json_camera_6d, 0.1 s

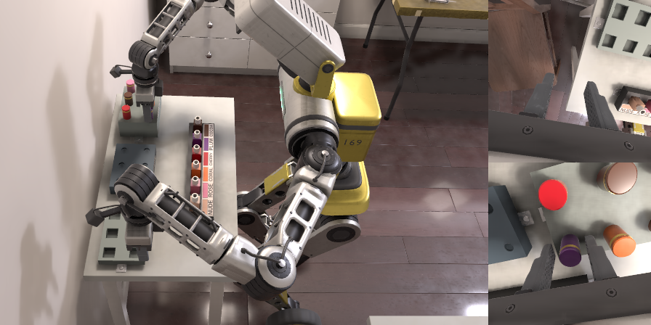R -278 -147 1495, -8 64 76, -3 -77 64, 40. L -208 174 1073, -8 64 77, -3 -77 64, 40. Base. Camera 1153, 8 -64 -76
{"right": {"position": [-0.278, -0.147, 1.495], "rotation": [-0.997, -0.027, -0.078, -0.029, -0.767, 0.641], "gripper": 0.040}, "left": {"position": [-0.208, 0.174, 1.073], "rotation": [-0.996, -0.024, -0.080, -0.033, -0.769, 0.639], "gripper": 0.040}, "base": [0.000, 0.000, 0.000]}

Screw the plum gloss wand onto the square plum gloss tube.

{"right": {"position": [-0.278, -0.147, 1.495], "rotation": [-0.997, -0.027, -0.078, -0.029, -0.768, 0.640], "gripper": 0.020}, "left": {"position": [-0.208, 0.174, 1.073], "rotation": [-0.996, -0.023, -0.080, -0.034, -0.769, 0.638], "gripper": 0.040}, "base": [0.000, 0.000, 0.000]}
